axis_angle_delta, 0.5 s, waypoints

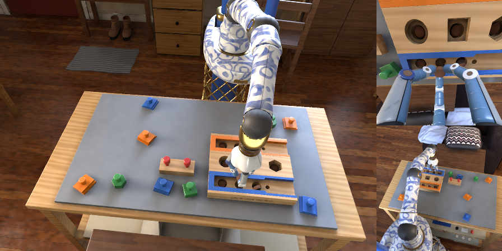R 700 23 91, 0 -1 -100, 54 84 -1, 18, tips 0 -16 146, 16 8 146, -14 9 146. Base. Camera 1153 -103 843, -65 -6 -76, -10 100 1

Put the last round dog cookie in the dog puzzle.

position: 0.2 0.3 -1.5; rotation: 0.63 -0.76 0.16 0.6; gripper: 0.3; thumb: 0.0 0.8 -0.3; index: -1.1 -0.5 -0.6; middle: 0.9 -0.5 -0.5
